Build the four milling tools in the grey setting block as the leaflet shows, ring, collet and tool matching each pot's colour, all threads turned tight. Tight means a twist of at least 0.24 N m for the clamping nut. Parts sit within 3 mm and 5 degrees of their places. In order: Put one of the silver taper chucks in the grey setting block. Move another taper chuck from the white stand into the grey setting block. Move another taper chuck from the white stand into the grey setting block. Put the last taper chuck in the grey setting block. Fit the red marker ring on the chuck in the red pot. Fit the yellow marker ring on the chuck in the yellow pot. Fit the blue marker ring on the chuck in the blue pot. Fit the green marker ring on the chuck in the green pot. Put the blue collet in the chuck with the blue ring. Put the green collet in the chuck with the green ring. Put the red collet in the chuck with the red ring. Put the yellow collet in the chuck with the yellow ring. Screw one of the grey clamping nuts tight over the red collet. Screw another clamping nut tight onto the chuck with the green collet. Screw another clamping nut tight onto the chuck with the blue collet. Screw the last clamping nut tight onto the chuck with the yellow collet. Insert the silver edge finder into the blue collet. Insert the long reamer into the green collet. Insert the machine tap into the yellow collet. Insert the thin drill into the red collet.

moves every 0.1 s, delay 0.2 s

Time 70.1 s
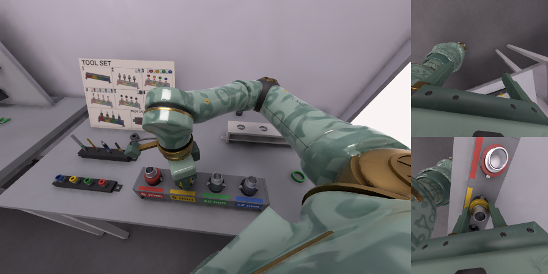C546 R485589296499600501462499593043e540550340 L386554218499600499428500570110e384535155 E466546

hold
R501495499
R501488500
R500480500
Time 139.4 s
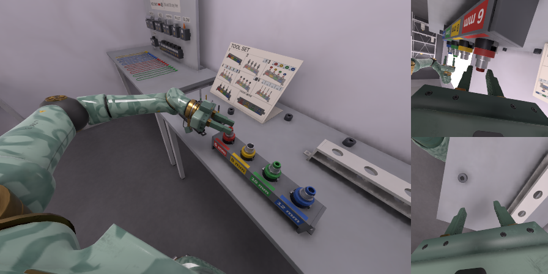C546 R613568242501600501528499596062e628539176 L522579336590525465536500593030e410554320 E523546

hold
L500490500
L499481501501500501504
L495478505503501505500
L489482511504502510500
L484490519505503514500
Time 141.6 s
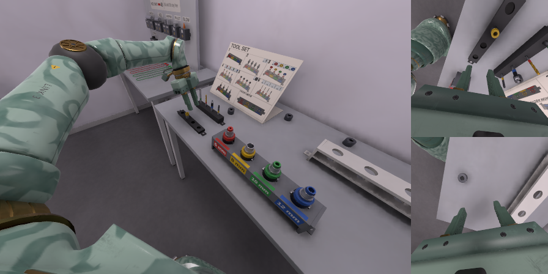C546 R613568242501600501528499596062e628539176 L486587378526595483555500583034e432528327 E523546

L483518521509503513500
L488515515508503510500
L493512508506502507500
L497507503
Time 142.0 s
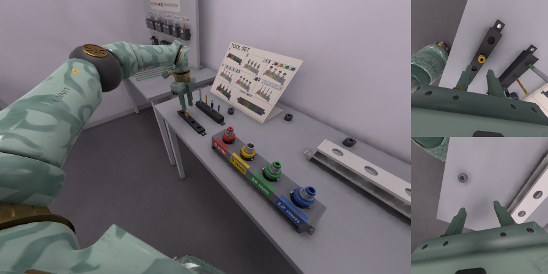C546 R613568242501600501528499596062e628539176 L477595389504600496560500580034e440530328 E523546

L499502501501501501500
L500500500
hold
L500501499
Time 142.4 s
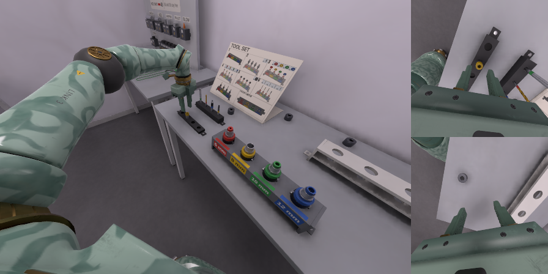C546 R613568242501600501528499596062e628539176 L476597391500600500561500579034e441531328 E523546

L500506499
L500513499
L500516500499500500500
L500515500
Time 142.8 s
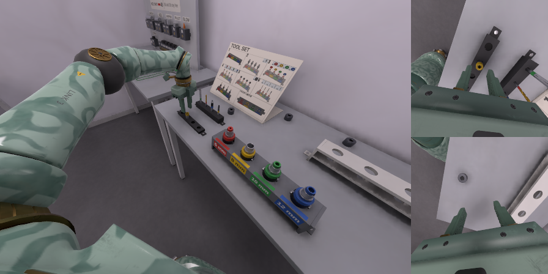C546 R613568242501600501528499596062e628539177 L476599391500600500562500579034e441531328 E523546

L500510499
L500505499
hold
hold
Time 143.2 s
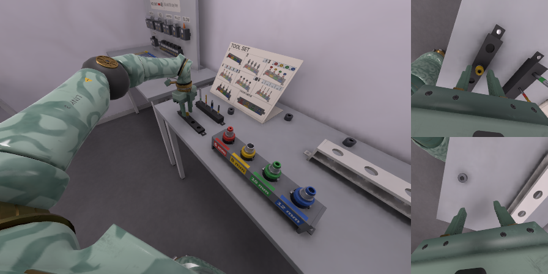C546 R613568242501600501528499596062e628539176 L476605391500600499562501579034e442535329 E523546

L500500500500500500465
hold
hold
hold
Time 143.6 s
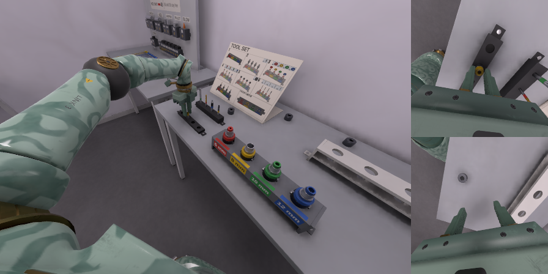C546 R613568242501600501528499596062e628539176 L476605391500600499562501579017e442535329 E523546

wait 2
L499490499
L501479498
L507470490500503500500
L515466480500506500500
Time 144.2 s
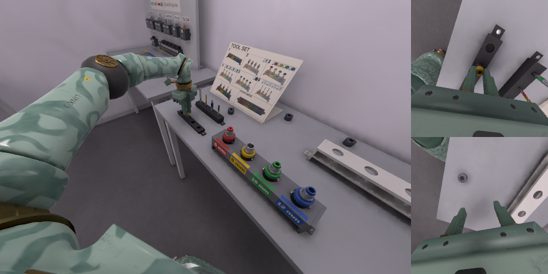C546 R613568242501600501528499596062e628539176 L476603391500600499562501579017e442535329 E523546

L522466472500508500500
L527469466500509500500
L529472463499509500500
L531474461499509499500
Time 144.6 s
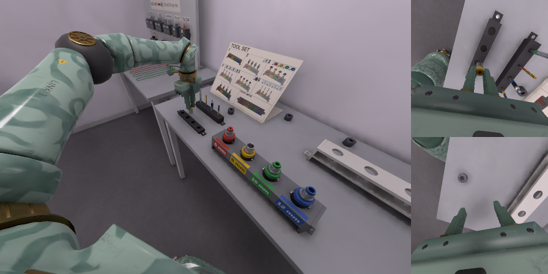C546 R613568242501600501528499596062e628539176 L482591384500600500567500574017e438524327 E523546

L532475461499509499500e503479493
L531477461499509500500e509479493
L532478459499509500500
L532480460500509500500
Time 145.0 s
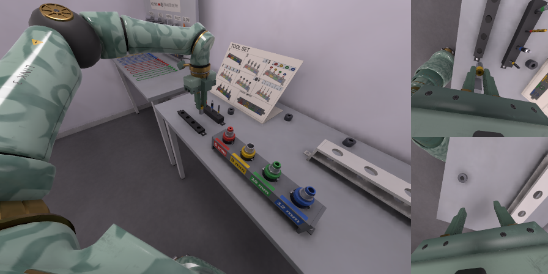C546 R613568242501600501528499596062e628539176 L496579366500600500578500563017e437515325 E523546

L532480460500509500500
L532481459499509500500
L532483459499509500500
L533485459500509499500
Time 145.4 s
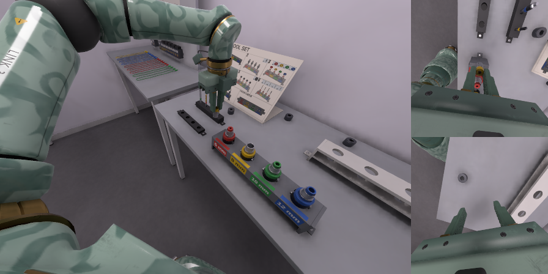C546 R613568242501600501528499596062e628539176 L510570349499600501585500552017e442507322 E523546

L533488459500509499500
L532491459499508500500
L530498461499508500500
L527504466500508500500
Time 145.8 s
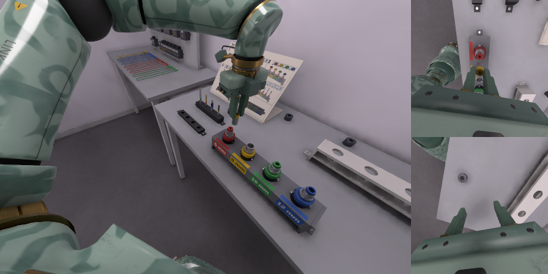C546 R613568242501600501528499596062e628539177 L522565334500600501591500542017e452503319 E523546

L517510478500506499500
L508513488500503499500
L503509495
L500503499500501500500
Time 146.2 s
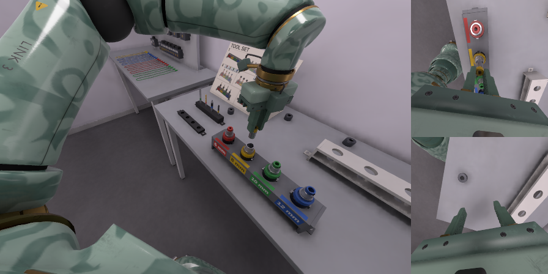C546 R613568242501600501528499596062e628539177 L533567320500600500595500531017e461503317 E523546

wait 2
L500499500
hold
L500503499
L499510500
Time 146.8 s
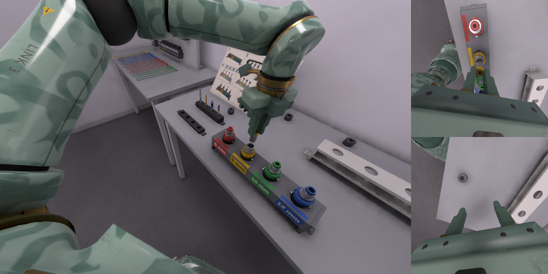C546 R613568242501600501528499596062e628539176 L534569319500600500595500530017e462504317 E523546

L499513500
L499511500
L499508499
L499507499
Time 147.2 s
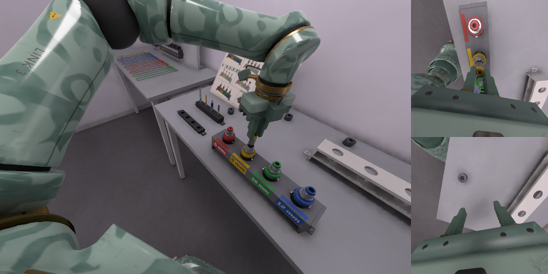C546 R613568242501600501528499596062e628539176 L534572319500600500595500530017e462506318 E523546

L500509500
L500512500
L500513500
L499512500
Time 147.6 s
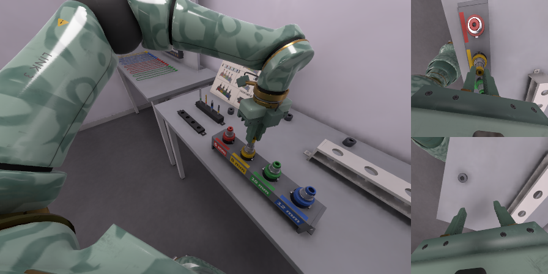C546 R613568242501600501528499596062e628539177 L534576319500600500595500530017e463508319 E523546

L499509500
L500505499
L500502499
hold
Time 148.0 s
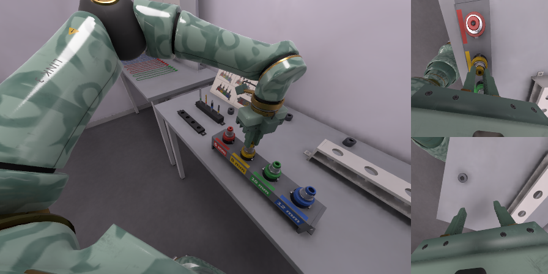C546 R613568242501600501528499596062e628539177 L534581319500600500595500530017e463511320 E523546

hold
L499501500499500500518
hold
L500500500
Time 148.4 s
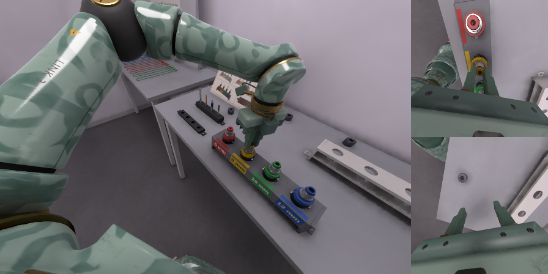C546 R613568242501600501528499596062e628539176 L534582319500600500595500530017e463511320 E523546

hold
L500494499
L500487499
L499482500
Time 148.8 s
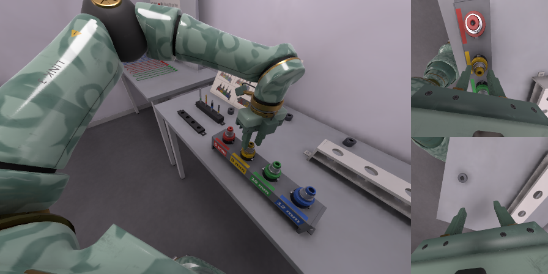C546 R613568242501600501528499596062e628539177 L534582319500600500595501530035e463511320 E523546

L499481500
L500486500
L500493500
hold
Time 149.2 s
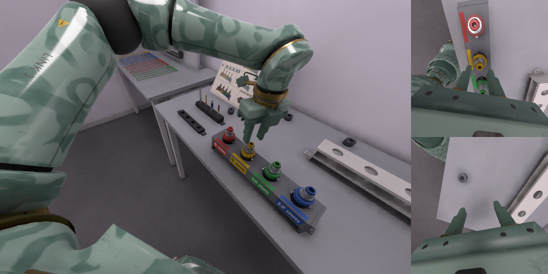C546 R613568242501600501528499596062e628539177 L534575319500600500595500530035e462508319 E523546

hold
hold
B501500501
B503502505
B507503509
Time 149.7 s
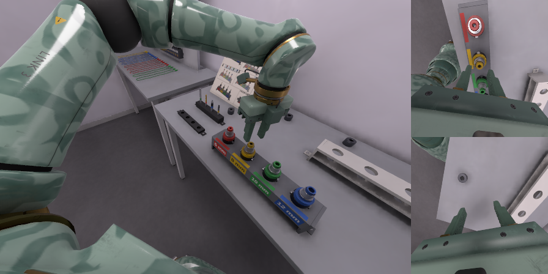C546 R613568242501600501528499596062e628539176 L534574319500600500595500530035e462507319 E523546

B511504514
B514506518
L500500500 B518508522
B521509526
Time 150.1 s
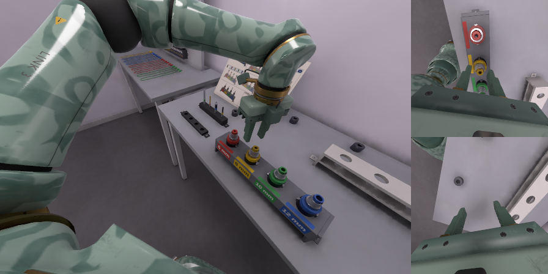C546 R613568242500600501528499596062e627539175 L534574319500600500595500530035e463507318 E523546

B522510529
B524511531
B526511532
B527511534
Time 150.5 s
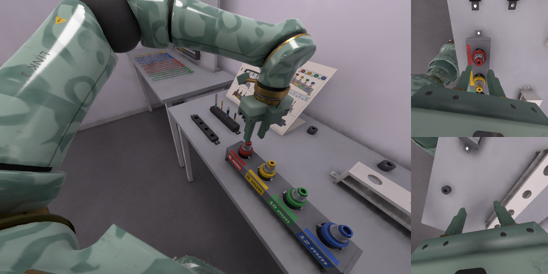C546 R613568242500600501528499596062e627539173 L534574319500600500595501530035e464507318 E523546

B527512535
B526512533
B525511532
B524511530
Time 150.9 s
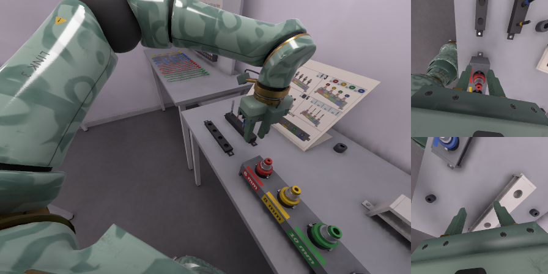C546 R613568242500600501528499596062e627539173 L534574319500600500595501530035e464507317 E523546

B522510528
B520508525
B517507521
B514506517
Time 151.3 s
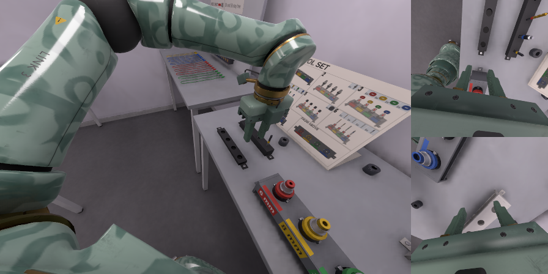C546 R613568242501600500528499596062e627539174 L534574319500600499595500530035e463507317 E523546

B510504513
B506503508
hold
hold
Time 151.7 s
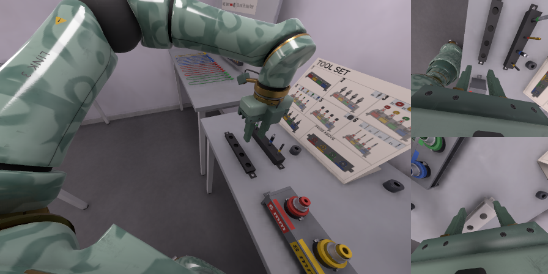C546 R613568242501600500528499596062e628539176 L534574319500600499595500530035e462507318 E523546

hold
hold
hold
hold
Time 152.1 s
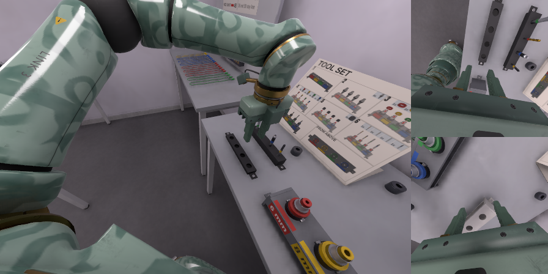C546 R613568242501600501528499596062e628539177 L534574319500600500595500530035e462507319 E523546

hold
E492500
E470500
E439500
E405500
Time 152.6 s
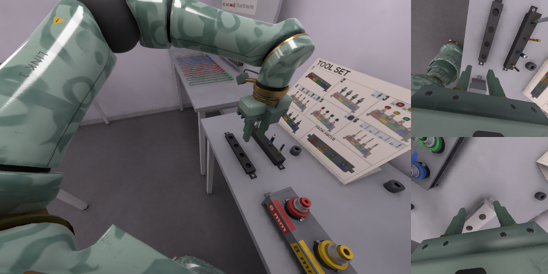C546 R613568244501600501526499597062e629539179 L532574320500600500595500532035e461507318 E522546

E377500
E359500
E351500
E355500
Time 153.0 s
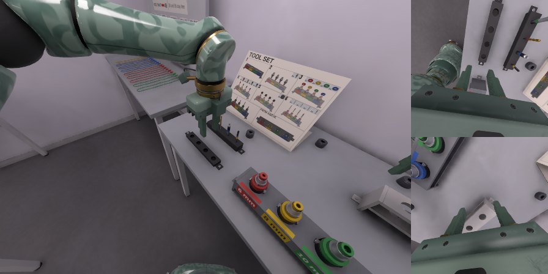C546 R602568280500600501494499600062e638539223 L502574325500600500580500561035e435507301 E503546

E371500
E398500
E433500
hold
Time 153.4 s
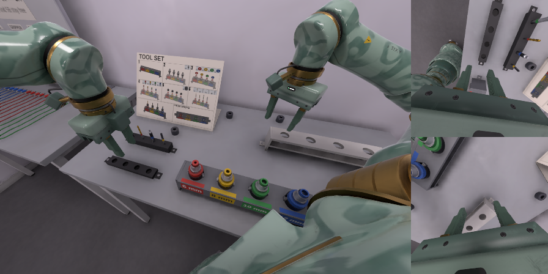C546 R554568330500600501437499577062e616539305 L446574309500600499529500596035e405507250 E468546

hold
hold
hold
hold
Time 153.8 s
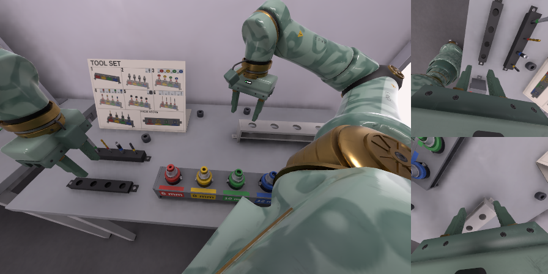C546 R529568340500600501421499561062e596539330 L429574294500600500507500600035e404507227 E454546

hold
R500499500500501500493 L500500498
R500498501500503500500 L497499491500498500500
R500497503500507500500 L493498482500496500500
R500497507500512500500 L489498470500493500500
R500498510500515500500 L486498461500491500500
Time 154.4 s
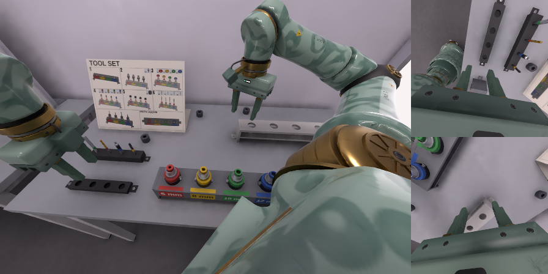C546 R529568340500600501422499562055e596539330 L429574292500600499505501600035e403507226 E454546

R500500512500517500500 L483497455500489500500
R499501513500519500500 L482496451499489500500
R499502514501519500500 L481497450499489500500
R499503514501519500500 L481497450499488500500
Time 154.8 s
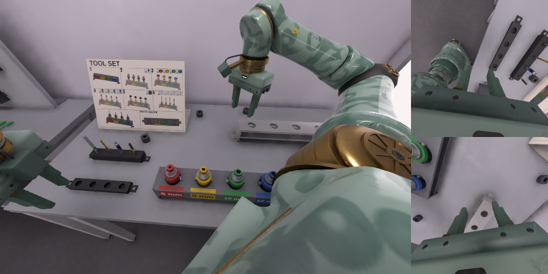C546 R529567344499600500436500577055e595539331 L423573277500600500493500600035e395505211 E454546

R498503514500519500500 L482497450499488500500
R497503513500519500500 L482497451499488500500
R497504513501519500500 L482497451499488500500
R497504513501519500500 L481497451499489500500
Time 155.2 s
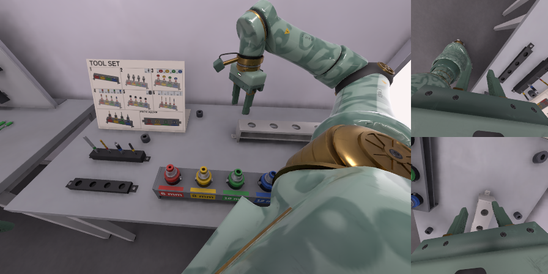C546 R528568350499600500461500592055e593538332 L415572256500600500476499597035e390506189 E454546

R497504513500519500500 L482497450499489500500e506511445
R497504513500519500500 L482497450499489500500e507520445
R496504513501519500500 L481496450499488500500e509529448
R496505512501519500500 L480497450499488501500e511537451
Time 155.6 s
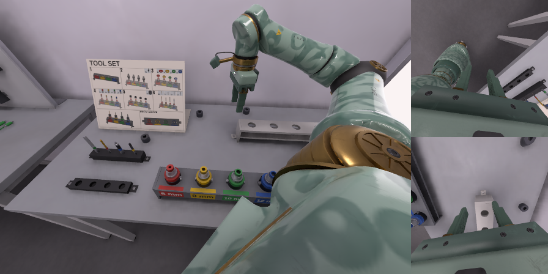C546 R527570356500600500489500599055e591538334 L407571236500600501460499592035e390510165 E454546

R496505512501519500500 L481497450498489501500e513541455
R496505512500519500500 L482497451498489500500e516542459
R495505512500519501500 L483497454498489500500
R494505512501519501500 L484498459498490501500
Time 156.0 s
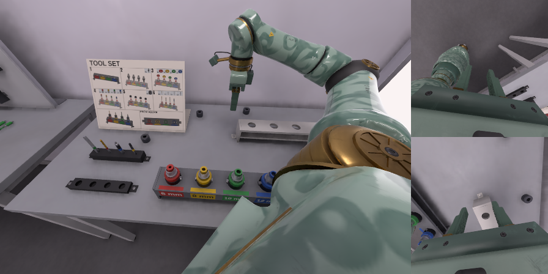C546 R525572362500600500521500598055e589538336 L398569212500600501444499583035e395526143 E454546

R494505512501519500500 L488498468499492501500
R495505512500519500500 L492499478499495500500
R495505512500519500500 L496499489
R494506512500519500500 L499499496498499500500
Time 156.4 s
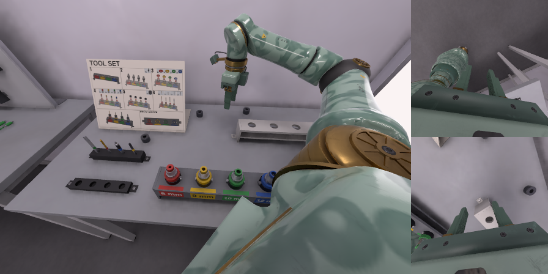C546 R522574367499600500545500589055e586538338 L393569198499600501434499575035e403541131 E454546

R493506512501518500500 L500500499499499500500
R493506511501519500500 L500500499
R494505511501519500500e492498505
R493505511500519500500
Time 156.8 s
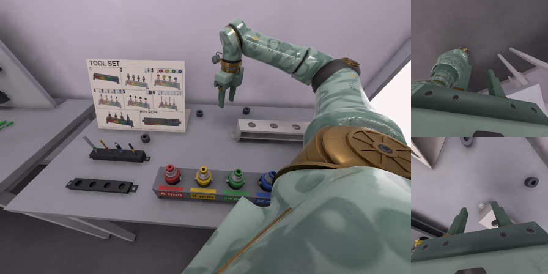C546 R519577373499600500570501571055e582539340 L392569195500600500432500573035e404543130 E454546

R493506511500519501500
R493507510500519500500
R493506510501519500500
R492505510501519500500
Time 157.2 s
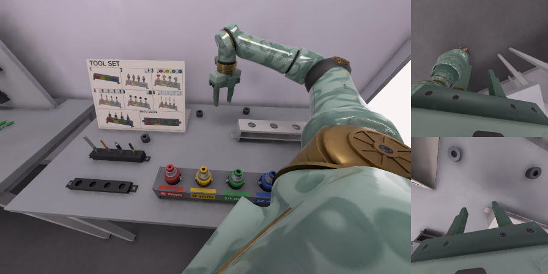C546 R516580378499600500588501548055e578539342 L392569195500600500432500573035e404543129 E454546

R492506509500519500500
R492506510500519500500
R492506510501519500500
R491506509501519500500
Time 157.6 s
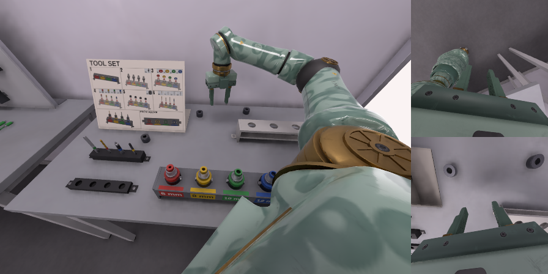C546 R512583382499600500598501521055e574540344 L392569195500600500432500573035e404543130 E454546

R491506508500519501500
R491506509500519501500
R491506509500519500500
R491507508500519500500
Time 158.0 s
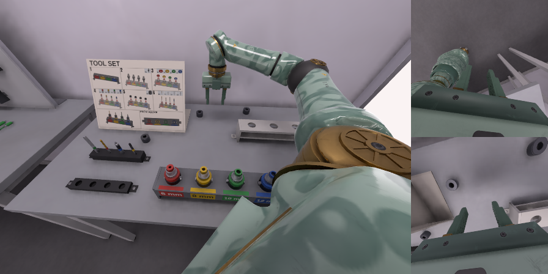C546 R509585386498600500600502492055e569541346 L392569195500600500432500573035e404543130 E454546

R491507508501519500500
R491506508501519500500
R491506508500519500500
R490507508500519500500
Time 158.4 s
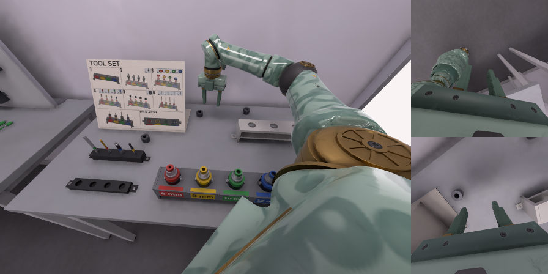C546 R504588390498600500594502465055e564543347 L392569195500600500432500573035e404543129 E454546

R490507507500519500500
R490507507501519500500
R490507507501519500500
R490507506500518500500
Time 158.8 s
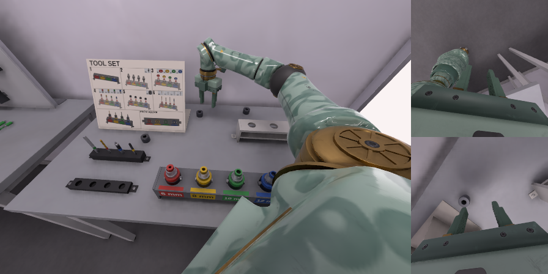C546 R501591393499600500582501442055e558545349 L392569195500600500432500573035e404543129 E454546

R490507506500519500500
R490507506500519500500
R490507505500519500500
R490508505501519500500
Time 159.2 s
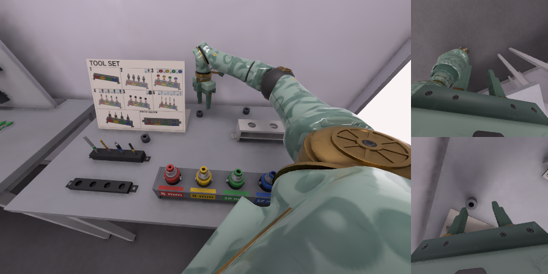C546 R496595396499600500559501419055e552547350 L392569195500600500432500573035e404543129 E454546

R491508504501517500500
R493507503500515500500
R495506502500512501500
R497505501501508501500
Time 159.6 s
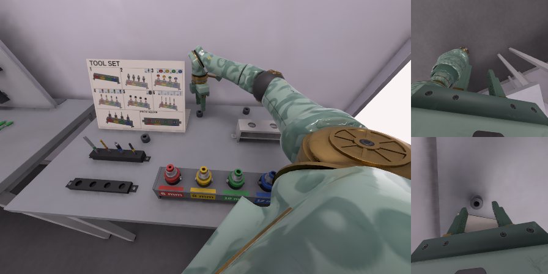C546 R492598398499600500538501408055e546549350 L392569195500600500432500573035e404543129 E454546

R499502500501504500500
hold
hold
hold
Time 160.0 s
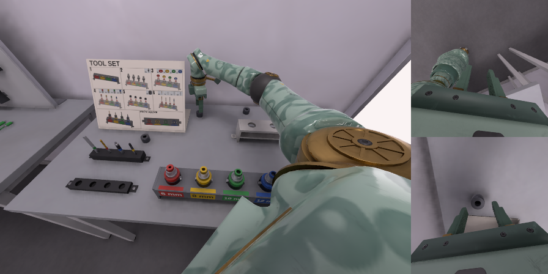C546 R490600398498600501525501403055e544551350 L392569195500600500432500573035e404543129 E454546

hold
R501510501499500500500
R500519502
R500524502
R500522501
